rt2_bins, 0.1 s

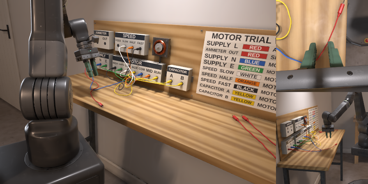R 320 316 938, 15 -34 -93, -92 -39 -1, 22. Base. Camera -32 -545 1187, 55 76 -34, 82 -57 5

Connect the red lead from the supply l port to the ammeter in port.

0 126 114 127 131 128 114 204 128 128 128
